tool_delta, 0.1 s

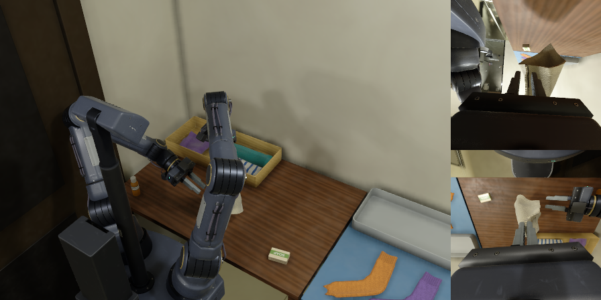R -70 1017 1229, 0 100 0, -87 0 50, 4. L -155 1191 1266, 74 44 -51, 57 0 82, 22. Base. Camera 1376, -3 63 78, 100 5 0

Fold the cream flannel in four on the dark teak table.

R500500500500500500499 L500499511500499500500 B500500500
